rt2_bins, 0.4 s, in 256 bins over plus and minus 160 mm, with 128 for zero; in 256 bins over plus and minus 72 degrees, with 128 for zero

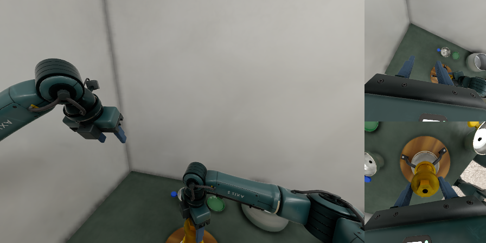R 447 -42 191, 0 0 -100, -93 -38 0, 65. L 498 204 494, 59 -3 -81, -5 -100 0, 53. Base. Camera 122 0 677, 94 -1 -33, -1 -100 0

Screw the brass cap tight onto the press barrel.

0 128 128 128 128 128 127 70 128 128 128 128 128 128 132 128 128 128
